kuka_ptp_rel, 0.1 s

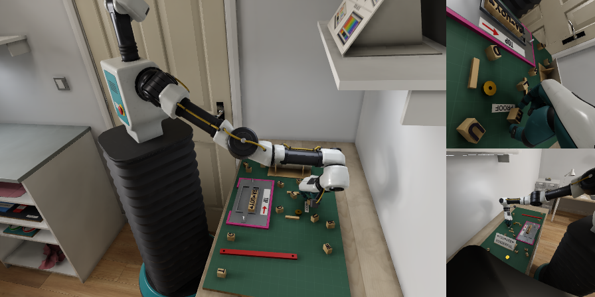R joints 32 51 35 80 -98 -143, 365 -575 34, 33 3 -94, -10 99 0, 17, tips 15 25 124, 15 70 126, 6 44 74, -10 41 66, -21 39 60. Torso joints 459. Base. Camera -336 -1053 789, 47 71 -52, 80 -59 -9

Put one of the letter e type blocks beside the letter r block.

PTP_REL {A1 -0.11, A2 0.03, A3 0.14, A4 0.09, A5 0.02, A6 0.08}
GRIP(16.7)
